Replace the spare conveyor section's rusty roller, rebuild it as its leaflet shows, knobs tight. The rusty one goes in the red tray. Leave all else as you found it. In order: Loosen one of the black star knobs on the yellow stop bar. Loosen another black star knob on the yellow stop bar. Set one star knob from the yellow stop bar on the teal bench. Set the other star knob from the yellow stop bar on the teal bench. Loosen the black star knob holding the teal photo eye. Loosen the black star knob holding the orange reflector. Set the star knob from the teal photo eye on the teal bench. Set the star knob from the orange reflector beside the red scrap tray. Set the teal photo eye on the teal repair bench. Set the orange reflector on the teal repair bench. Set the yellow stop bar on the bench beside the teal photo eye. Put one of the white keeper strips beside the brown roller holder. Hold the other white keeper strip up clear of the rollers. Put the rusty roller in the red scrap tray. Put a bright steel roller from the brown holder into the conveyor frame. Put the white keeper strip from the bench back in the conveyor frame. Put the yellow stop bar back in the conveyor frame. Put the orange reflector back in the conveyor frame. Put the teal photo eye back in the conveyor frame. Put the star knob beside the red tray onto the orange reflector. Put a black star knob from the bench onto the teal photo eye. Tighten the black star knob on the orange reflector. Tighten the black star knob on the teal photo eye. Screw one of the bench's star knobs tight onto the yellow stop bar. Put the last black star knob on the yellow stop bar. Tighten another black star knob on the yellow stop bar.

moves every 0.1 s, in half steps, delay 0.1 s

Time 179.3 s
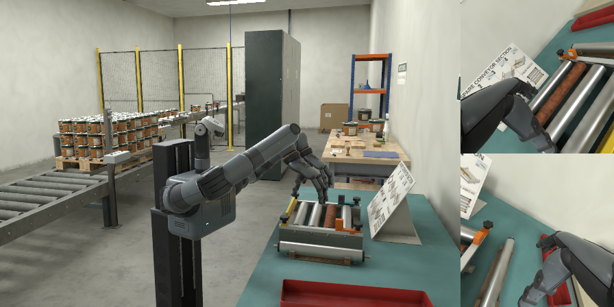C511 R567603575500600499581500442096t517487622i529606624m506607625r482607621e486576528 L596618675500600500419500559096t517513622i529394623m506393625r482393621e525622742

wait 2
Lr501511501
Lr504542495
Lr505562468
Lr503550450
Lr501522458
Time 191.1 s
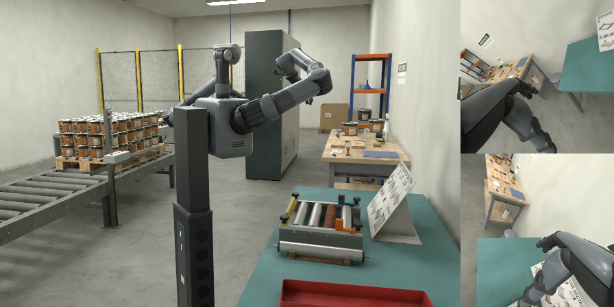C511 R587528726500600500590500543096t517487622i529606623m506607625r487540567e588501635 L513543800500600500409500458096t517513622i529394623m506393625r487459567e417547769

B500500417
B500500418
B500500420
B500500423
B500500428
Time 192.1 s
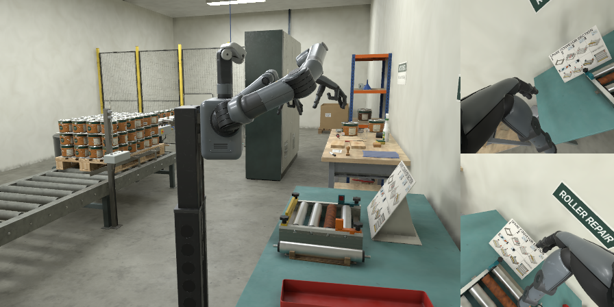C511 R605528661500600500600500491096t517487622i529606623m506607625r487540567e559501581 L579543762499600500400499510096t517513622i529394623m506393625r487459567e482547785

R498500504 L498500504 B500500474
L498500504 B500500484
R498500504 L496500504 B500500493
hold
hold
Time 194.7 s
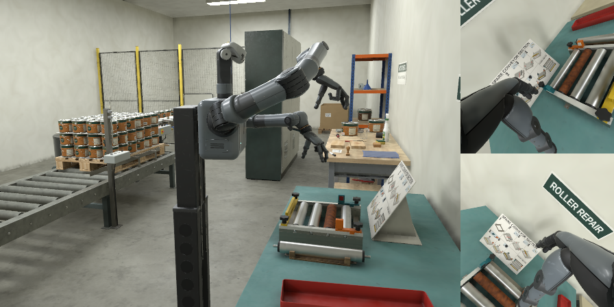C511 R604528653500600499599500484096t517487622i529606623m506607625r487540567e552501575 L601601716499600501428498569096t517513622i529394623m506393625r487459567e511556782

L478560449498520498500e512508498
L479548459498518498500e510502500
L481538469498514498500e508502498
L487526478498510498500e506502498
L492516486
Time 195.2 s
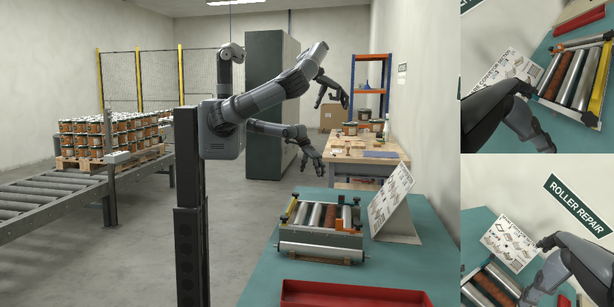C511 R604528653500600500599500484096t517487622i529606623m506607625r487540567e552501575 L596613706500600500439500579096t517513622i529394623m506393625r487459567e513558782

L496506494500502500500
hold
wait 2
R498502502
R494508506504498504500
R488518512510496508500
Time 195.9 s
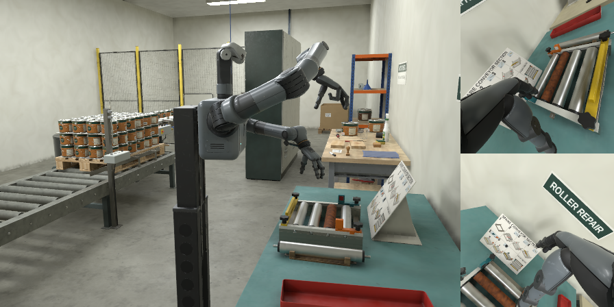C511 R604528653500600500599500484096t517487622i529606623m506607625r487540567e552502575 L595614705500600500440500580096t517513622i529394623m506393625r487459567e514558782

R482526517516494514500e502516488
R475532523523492517500e502522484
R465536529529492523500e503530482
R453538535533492529500e503538478
R445536542539492533500e503544476
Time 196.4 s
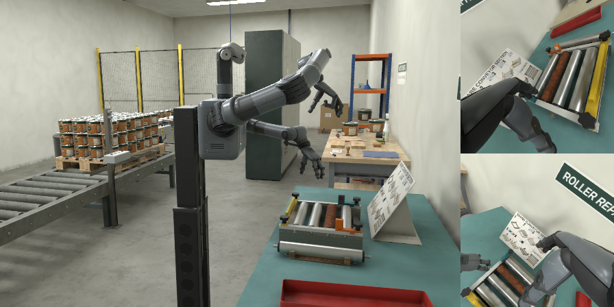C511 R597536660483597519598518492096t517487622i529606623m506607625r487540567e553509571 L595614705500600500440500580096t517513622i529394623m506393625r487459567e514558782

R437530546545494539500e501552472
R429520546551498546500e497558468
R425506542558502554500e493566464
R425488540562506560500e489572462
R429470534564510566500e483570462
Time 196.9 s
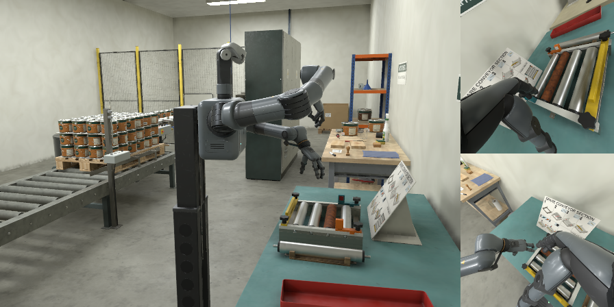C511 R579541673452571552585551509096t517487622i529606623m506607625r487540567e552521564 L595614705500600500440500580096t517513622i529394623m506393625r487459567e514558782

R441454524564514574500e479574463 L500500500
R460438511565520582500e469580459
R486430494565526590500e463578461
R513418480563530596500e459576465
R543390467565536598500e461564473
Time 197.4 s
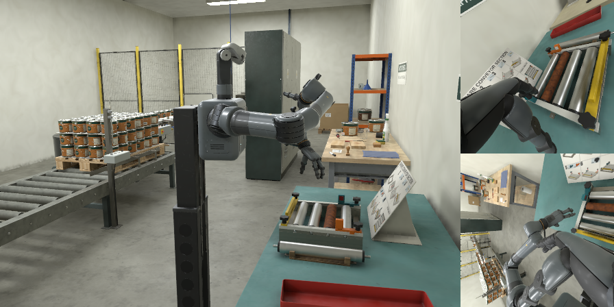C511 R565525679442489581540582540096t517487622i529606623m506607625r487540567e546540554 L596614705500600500440500580096t517513622i529394623m506393625r487459567e514558782

R571360452565538598500e469546481
R592350433565536600500e478532487
R603368415563532604500e480526489
R607404401561528608500e478528489
R603442395559522610500e478528491
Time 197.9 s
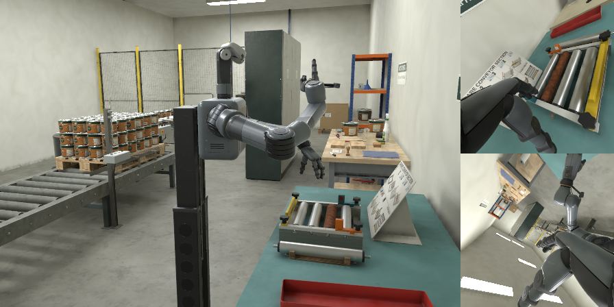C511 R590485661523420555486553583096t517487622i529606623m506607625r487540567e537551548 L596614705500600500440500580096t517513622i529394623m506393625r487459567e514558782

R595482399555516612500
R581516410551510613500e480526493
R564546424547506611500e480528495
R542570441541502609500e480526495
R523592453533502605500e478522493
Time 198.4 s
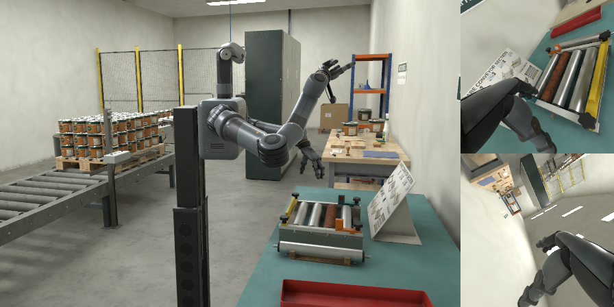C511 R614488636592467520474485596096t517487622i529606623m506607625r487540567e531556546 L596614705500600500440500580096t517513622i529394623m506393625r487459567e514558782

R507624462519506599500e474522491
R497668470499508592500e466524487
R485724478475504589500e460526485
R461768483459492585500e454526485
R426776486452480581500e452526487
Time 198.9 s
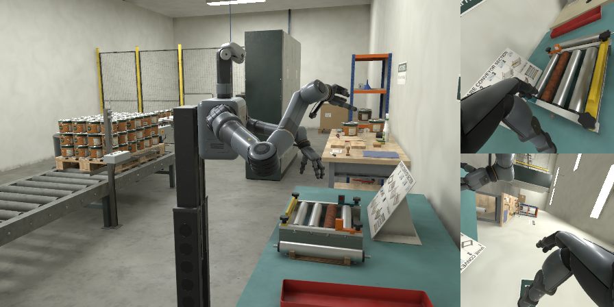C511 R614537627586550512501474597096t517487622i529606623m506607625r487540567e521563542 L595614705500600500440500580096t517513622i529394623m506393625r487459567e514558782

R394752485454472575500e454524489
R369710484462466569500e460518493
R359670484470464565500e464516493
R363634484478464559500e468512495
R373602484484466551500e472510497
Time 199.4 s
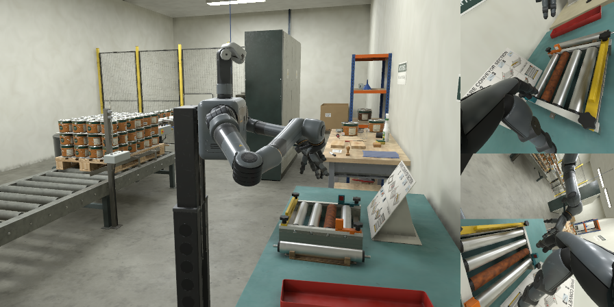C511 R585593624540592504483503598096t517487622i529606623m506607625r487540567e510568540 L596614705500600500440500580096t517513622i529394623m506393625r487459567e514558782

R390574485489470542500e476508497
R408554487493474534500e482506499
R430536490495480526500e488504498
R452522493497486518500e492504500
R474510497498492510500
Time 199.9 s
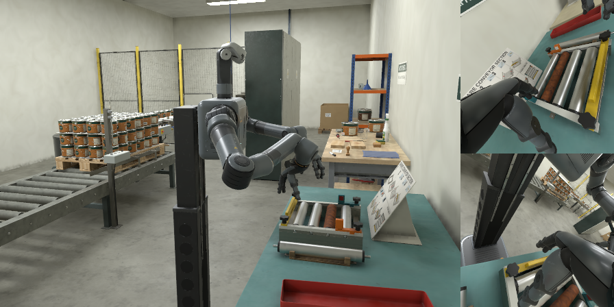C511 R555614620504600500456502590096t517487622i529606623m506607625r487540567e504570540 L595614705500600500440500580096t517513622i529394623m506393625r487459567e514558782

hold
hold
hold
hold
R500514500500510500500t500503501i500497501m500497500 L488508498t500497501i500503501m500503500
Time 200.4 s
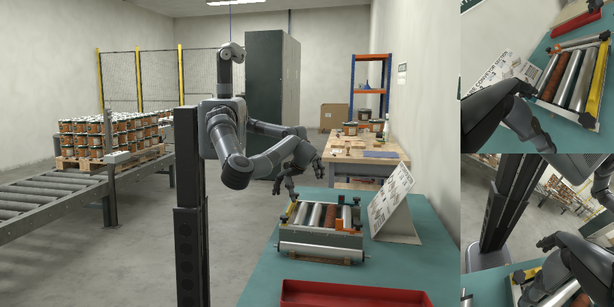C511 R552615620500600500453500588096t517487622i529606623m506607625r487540567e503571540 L596614705500600500440500580096t517513622i529394623m506393625r487459567e514558782

R500532500500524500500t500509502i499492501m500491500 L476520495t500492502i499508501m500509500
R500554500500540500500t500512502i499489501m500488500 L456536489t500488502i499511501m500512500
R500568502500548498500t500510501i499488500m500488500 L442548486t500490501i499512500m500512500
R500560502500540498500t500511500i499489500m500488500 L434554486t500489500i499511500m500512500
R500540500500528498500t500509499i499489500m500488500 L436552486t500491499i499511500m500512500
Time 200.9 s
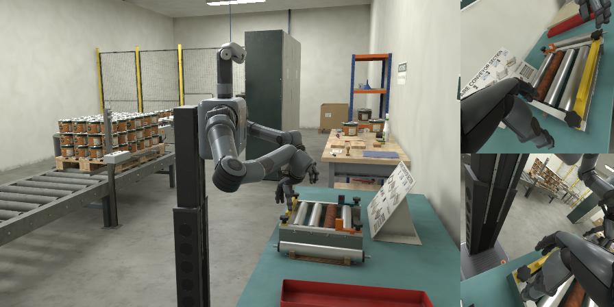C511 R552627620499600500481500598076t517500624i528592625m506593625r487540567e493574540 L586623703500600500440500580076t517500624i528408625m506407625r487459567e505561781

R502520500500514498500t500509499i499489500m500488500 L452542489t500490500i499511500m500512500
Rt500509500i500496500m500495500 L470528493t500491500i500504500m500505500
Rt500505500i500496500m500496500 L486514496t500496500i500504500m500504500
R500500500500500500500t500504500 Lt500497500
Rt500507499i500495499m500495499r500500499
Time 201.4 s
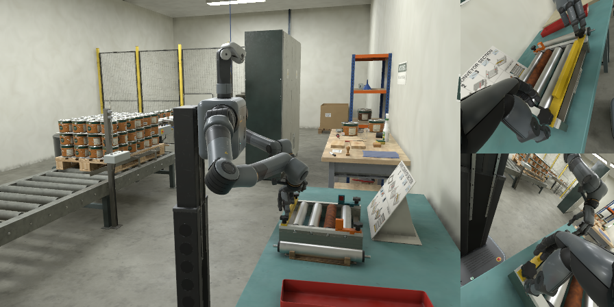C511 R553631620500600500490500599051t517513624i527580625m506580625r487540567e491574540 L576631701500600500440500580052t517488624i527420625m506420625r487459567e499564780

Rt500501500i500499500m500499500r500499500 Lt500486498i499507499m500507498r500500498
Rr500500501 Lt500499500i500501500m500501500r500501500
Rr500500501 Lt500502500i500498500m500499500
Lr500500501
hold
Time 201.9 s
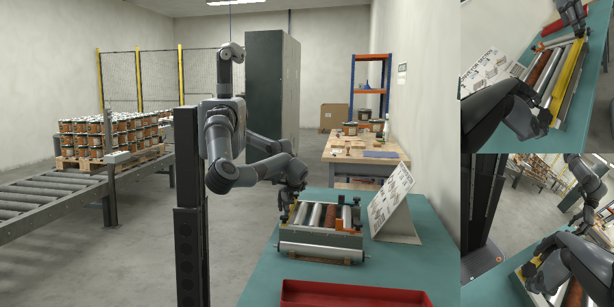C511 R552631620500600500490500599048t517515623i526579625m506579625r487540567e491574540 L576631701500600500440500580046t517484624i526422625m506422624r487460567e499564780

hold
R500512500 L498512502
R498526500t500503500i500497500m500497500 L498526502t500496500i500503500m500502500
R498530500t500509500i499491500m500492500 L500532500t500494500i499508500m500508500
R500528500t500505500i500498500m500498500r500500499 L502528500t500494500i499510500m500510500
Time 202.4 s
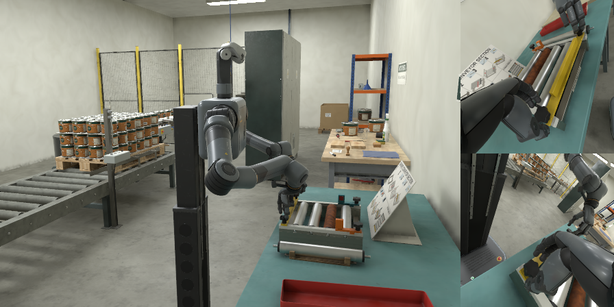C511 R552635620500600500490500599041t517518624i526575625m506575625r487540567e490576541 L576635701500600500440500580042t517483624i526424625m506424624r487460567e498566779

R500518500t501517497i499492499m500492498r500500497 L500516498t500495500i500505500m500504500
Rt500502500i500496500m500496500r500500499 Lt500496500i500501500m500499500
Rt499497500m500496500r500500501 L498502502t500496500i500499500
R498498500500494500500t500511498i500494499m500495499r500501500 L498500502498494500500t500494499i500504499m500504499
R500500498500462500500t503528491i499488496m500489495r500500497 L498500500498464500500t502479494i499513497m500512496r500500497
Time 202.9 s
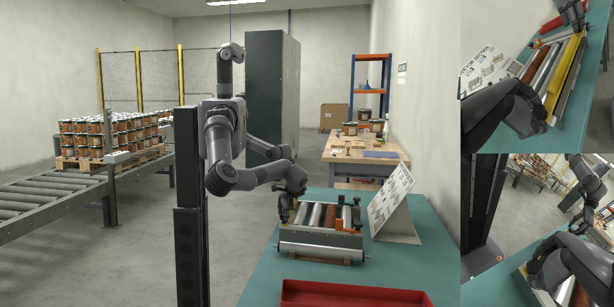C511 R552637620500600500488500599031t517523623i526570625m506571625r487540566e491577542 L576637701500600500439500579033t517477624i526428625m506427624r487460567e497568778

R500498498500426500500t504536486i499482494m500483493 L500500498500428500500t503467487i498521494m500519493
R500496498500410500500t504531488i499483495m500485494r500500497 L500500500502412500500t504466486i498521493m500518493r500500497
R500496500500406502500t504531489i499482495m500484494r500500497 L498500500502408500500t505467488i498521494m500518494r500500497
R500496500500406502500t504527491i499483496m500485495r500500497 L498500500500408500500t505470490i498519495m500516495r500500497
R500496498500412500500t503519495i499489498m500490497 L498500502500408500500t504474492i499516496m500514496r500500497
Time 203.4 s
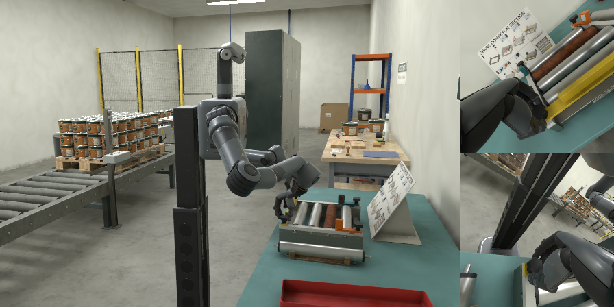C511 R552637620500600500421500562028t516526623i526570625m506570624r487540561e512578547 L576637701500600499401500516028t517475623i526430625m506431624r487460562e475592752

R500496498500446500500t501507498i500496499m500496499r500500501 L498500502502408500500t503480494i499513497m500510497r500500497
Rt500500499i500501500m500500499r500500502 L496500500502416500500t501488497i499508498m500506498
R500496498500498500500t500499500i500501500m500501500 L496500500502448500500t500496499i500503499m500502499r500500501
Rt500499500i500501500m500501500 L498500500500480502500t499500500i500501500m500499500r500500502
Rt501498500i500502499m500501499 L498500502t499501500i500499500m500499500
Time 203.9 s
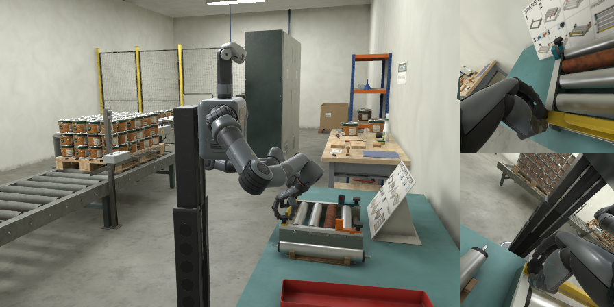C511 R552637620500600500408500540033t515524623i526573625m506574625r487540562e518578550 L576637701500600499409500459031t518476623i526428625m506430624r487460560e472601727

Rt501493500i500505499m500504499r500500501 Lt500502500i500499500m500499500
Rm500505500r500500503 Lt500502500i500498500m500498500
Rt501495501i500502501r500500503 Lt500506500i500496500m500495500r500500501
Rm500500501r500500503 Lt500506500i501495500m500495500r500500503
Ri500499500m500498500 Lr500500504
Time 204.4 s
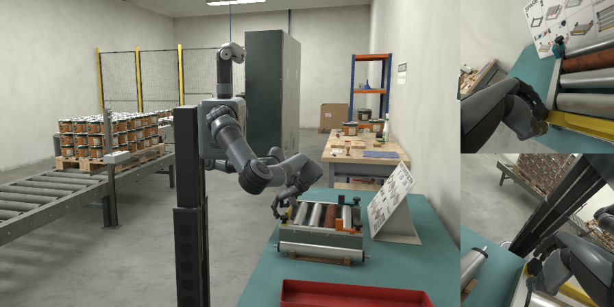C511 R552637620500600500409500541045t516517623i526577625m506579625r487540565e518578550 L576637701500600499409499459041t517482623i526423625m506425624r487460562e472601727

Li500500499r500500504
Li500502500
hold
hold
R498502500500528500500t500498500i500503500m500502500 L502500498500538500500t500502500i500498500m500497500e502486554
R498502502500556500500t500501500i500501500m500499500 L504500496500576500500
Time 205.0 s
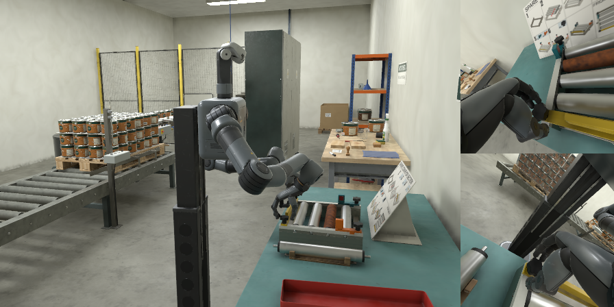C511 R552637620500600500410500543044t517517624i526576624m506577624r487540566e516578549 L576637701500600499408499462044t517484623i526424625m506424624r487460566e472600732

R498502502500568500500t500501500m500499500 L502498500500590498500i500498500
R496500502500564500500i500499500 L500498502500590498500
R488498504500540500500 L498498502500592498500e550426637
R482496509500514500500 L500498500498592500500t500498500i500502500m500503500
R494496516 L502498502498592500500t500493500i500503500
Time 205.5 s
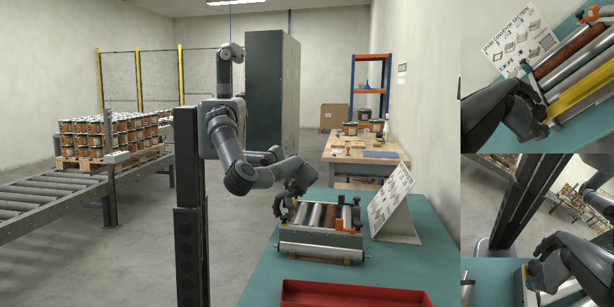C511 R551637621500600500440500580043t517517624i526577624m506576624r487540566e505577544 L576637701500600501406500534048t517485623i526422625m506421624r487460566e479588758

R509498526500500500500 L504498502498586500500t500498500i500502500m500502500
R513500532 L508496496498554500500
R507500534t499506499 L510494490
R493500530t499508499 L501494478
R481498527t500510499 L493496470
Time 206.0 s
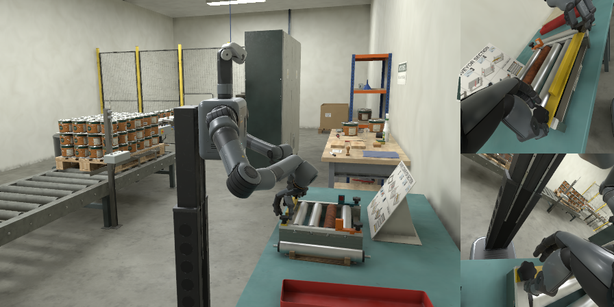C511 R552637627500600500441500581049t516511624i526577624m506576624r487540566e509580547 L578637699500600500440500580044t517484623i526424625m506423624r487460566e499570777

R471498519t501511499 L493496466
R464500509t504513500 L501496466t501494500
R464500495t508512500 L513496470t501491500
R467502481t510508500 L523498475t500489500
R479504469t509501501 L534498485500502498500t498486500
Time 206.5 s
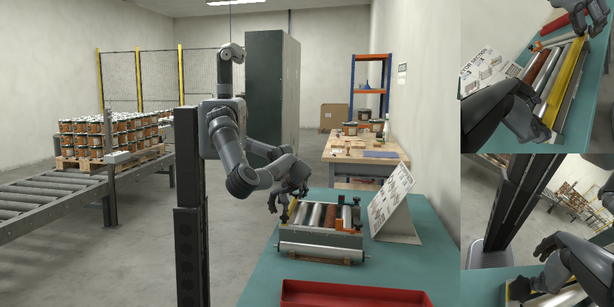C511 R545636631500600500440500580035t514525622i526577624m506576624r487540566e505580546 L577637692499600500439500579052t520491624i526424625m506423624r487460566e502577774

R493504464t506496501 L540498497t496485499
R509504468t503493501 L540498515t494487499
R519502477t499493501 L531502531t492494499
R528500487t496493501 L513502540t492501500
R530498493t494491501 L497502538t493506500
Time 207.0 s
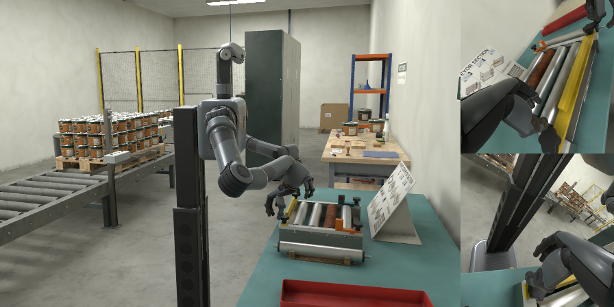C511 R545636622500600500441500581036t523524623i526577624m506576624r487540566e502577543 L585636693500600499440501580030t519470622i526424625m506423624r487460566e506575775

R532498505t492491500 L485502532t494511501
R533498517t491493500 L475504525t497516502
R523498527t491497499 L468506513t500519503
R509498534t493501499 L462506501t501520503
R495498532t496504499 L462506489t508518502
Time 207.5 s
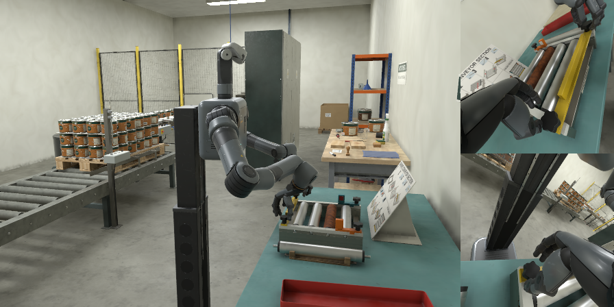C511 R552636625500600500441500581050t515510623i526577624m506576624r487540566e508579546 L581635699501600500440501580037t507477622i526424625m506423624r487460566e501570778

R485498526t498507500 L469506477t511511501
R477498519t501508500 L489500468t510503501
R472500509t504510500 L505500466t504496500
R468500499t507510500 L515500474t500492500
R466500489t509510501 L521498481t499488500
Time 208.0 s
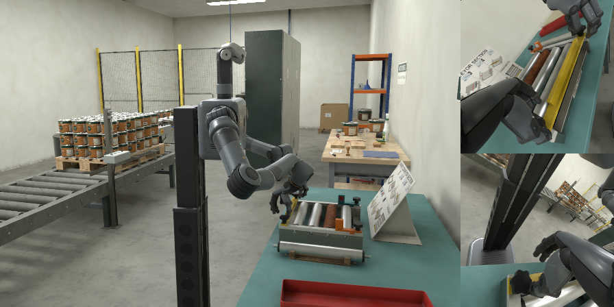C511 R549636630500600501440500580048t507512623i526577624m506576624r487540566e508581548 L577636693500600500440500580054t518494624i526424625m506423624r487460566e500575775

R471502477t510506501 L530498491t497485500
R483502464t510500501 L536498499t495483499
R503504464t509495501 L538498513t494484499
R519504469t507492501 L535500529t491487498
R527502481t503490502 L521502541t489496499e498478512
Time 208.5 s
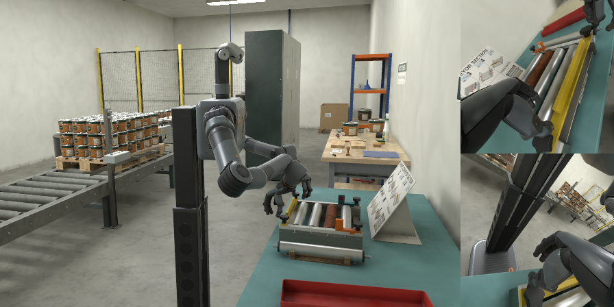C511 R543636624500600501441500580034t521527622i526577624m506576624r487540566e502577543 L583636691500600499439501580035t525475623i526424625m506423624r487460566e506576774

R530500491t499489501 L501504542t489503500
R530500503t497489501 L483504535t491508501
R530500511t496491500 L473502525t494514502
R525500521t495495500 L466504511t497517503
R515498528t494499500 L464506501t503519503
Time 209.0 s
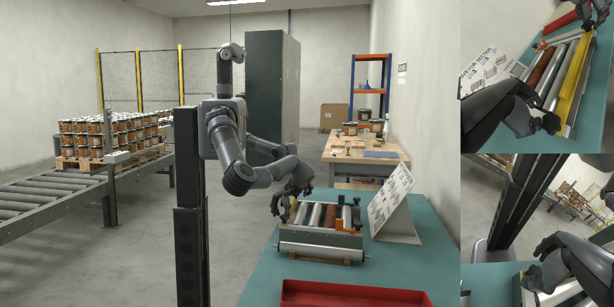C511 R551636623500600500441500581049t524511624i526577624m506576624r487540566e507578545 L582635698501600500440501580031t508470621i526424625m506423624r487460566e502571777

R503498532t493503500 L468508489t507517503
R491498530t493507500 L473508477t510513502
R479498525t494510500 L485508468
R470500517t498513500 L501502468t509498501
R466500505t502514500 L515498472t507493501
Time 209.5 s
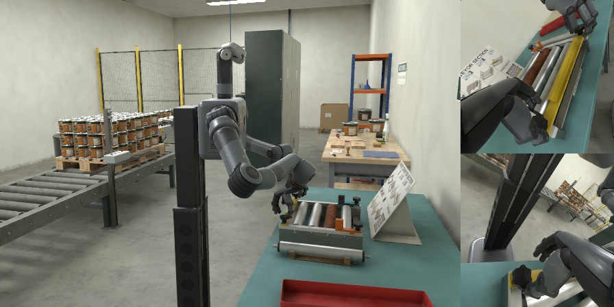C511 R550636630500600500440500580053t510507623i526577624m506576624r487540566e508580547 L577636694500600500440500580056t514496623i526424625m506423624r487460566e500575775

R466500493t507514500 L523498479t505489501
R469502479t510512500 L530498491t501485500
R479504467 L532498501t498483500
R495504464t509498501 L534498513t496483499
R511504468t507493501 L533500527t492485499
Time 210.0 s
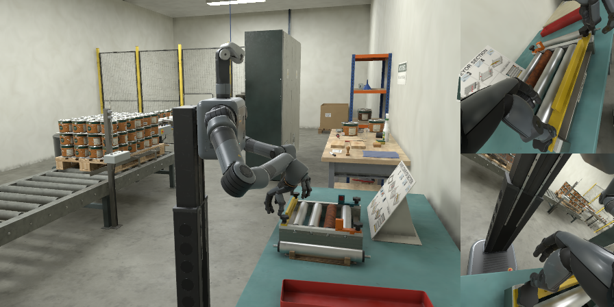C511 R543635627501600500440500580032t515529622i526577624m506576624r487540566e503577544 L581636691499600499439500580048t529488624i526424625m506423624r487460566e505578773

R523502477t505490501 L523502537t488490499
R530500487t502488501 L507504544t487500500
R516492488t498485501i500502500m500503500 L487504538t488508501
R504482488t496486501 L477502531t488515502
R518476491t495489500 L481494527502500502500t492524503i500497500m500497500
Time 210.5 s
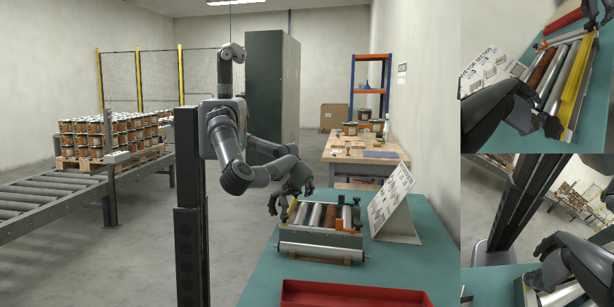C511 R547635621500600500441500581046t522516623i526578624m506578624r487540566e502575542 L584635698501600499440501580023t515463620i526424625m506423624r487460566e503571777

R540476495t496499500 L487488522t496527503
R534486499t497503500 L474484515t499523501m500498500
R516496500 L460480505t505507501
Rt499503500 L466486499t507497501
Lt506494501
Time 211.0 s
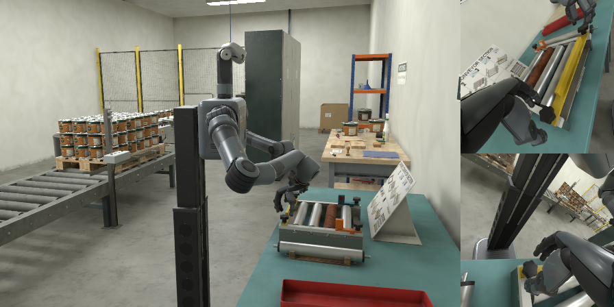C511 R553631620500600500440500580049t517513623i526579624m506579624r487540566e507574543 L576631702500600500439500580054t512492623i526421625m506421624r487460566e497565780

R498500498 L498498498500502500500t503495500
hold
hold
hold
L498500500
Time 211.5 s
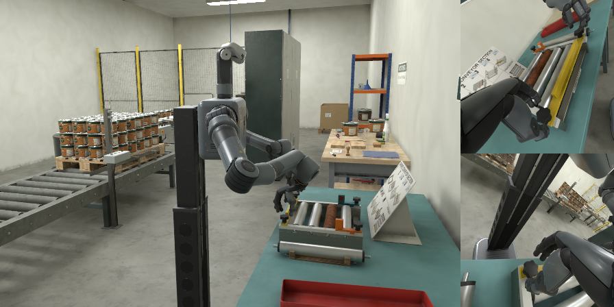C511 R553631620500600500440500580048t517514623i526579624m506579624r487540566e507574543 L576631701500600500440500580048t516485623i526421625m506421624r487460566e497565780

L496500500
L496500502
hold
hold
hold
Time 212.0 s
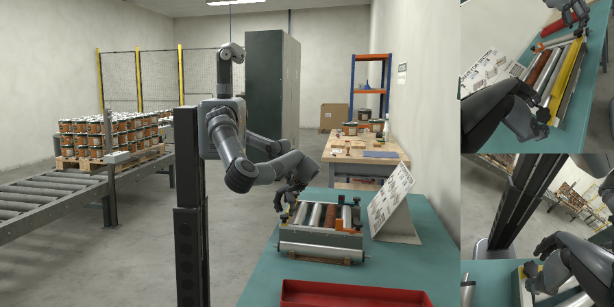C511 R552631620500600500440500580048t517514623i526579624m506579624r487540566e507574543 L575631702500600500440500580048t516485623i526421625m506421624r487460566e497564780

R500502502500534500500e466504493 L500504498500530500500
R498504502500568500500 L500506496500562500500e581438524
R498508500500588500500 L504504498500582500500e594448513
R498508498498598498500 L504504498500590500500
R496508500498604498500e392502499 L504506498500596500500
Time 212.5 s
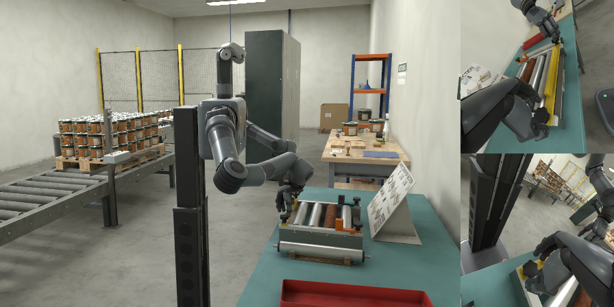C511 R553632620499600500487500599048t517514623i526579624m506579624r487540566e490573539 L576632701500600500482500598048t517485623i526421625m506421624r487460566e514555782

R496508504500602498500e385528525 L500506498498598500500
R496504510502580498500e380572572 L498506498498580502500
R498502510500556498500e380606626 L500506498500556502500
R498504506500546498500e393602655 L500506500500542500500
R498506504498542500500e416570645 L500504500500538500500
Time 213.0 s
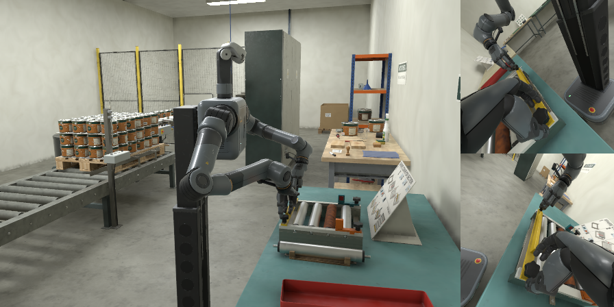C511 R552633620500600501557499582048t517514623i526579624m506579624r487540566e460592562 L576634701500600500550500587048t517485623i526421625m506421624r487460566e528563777

R498506502498544500500e439538614 L500506500500540500500t500499500i500502500m500502500
R500508502498564500500 L502508498500552500500t500493500i499508500m500507500
R502512502498588500500t500502500i500499500m500499500e430506640 L502510498502562500500t500498500i500502500m500502500
R502510504498594500500t500507500i499493500m500493500e439494660 L500506498502546500500t501486498i500507499m500506499r500500499
R500508506498586500500t500504500i500495500m500495500e462488623 L498502500500520500500t503472493i499513497m500513496r500500497
